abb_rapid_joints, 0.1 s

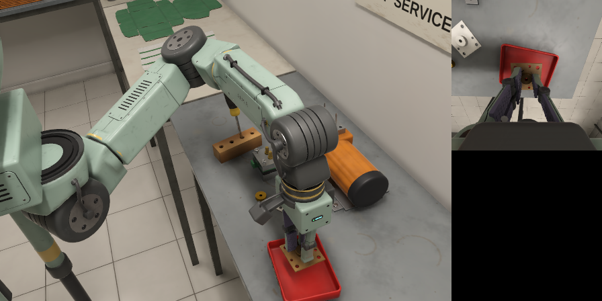R joints -36 106 77 120 -110 -93 -87, 582 -180 79, 1 0 -100, 2 -100 0, 20. Torso joints 618. Base. Camera 375 -552 665, 19 74 -64, 93 -34 -11
MoveAbsJ [-36.3,106.4,76.9,120.0,-110.3,-92.8,-87.3], vmax, fine, tool0;
g_MoveTo 19.5;
Set_torso [617.7];
Set_base [0.0,0.0,0.0];

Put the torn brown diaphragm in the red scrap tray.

MoveAbsJ [-36.3,105.5,78.1,120.6,-109.0,-92.1,-87.6], vmax, fine, tool0;
g_MoveTo 15.5;
Set_base [0.1,0.0,0.0];
